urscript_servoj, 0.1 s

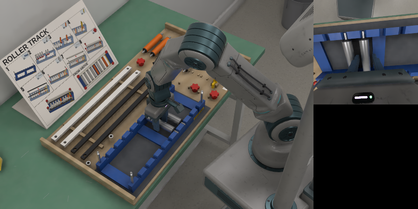R joints -54 36 -37 126 43 31 153, 428 155 869, 0 0 -100, -20 98 0, 39. Torso joints 538. Base. Camera -303 790 2088, 50 -42 -76, -68 -73 -4
servoj([-0.9390, 0.6290, -0.6431, 2.1992, 0.7493, 0.5431, 2.6631])
rq_move(165)
set_torso([0.538])
set_base([0.000, 0.000, 0.0000])

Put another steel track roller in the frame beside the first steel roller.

rq_move(175)
set_base([0.000, 0.000, 0.0003])
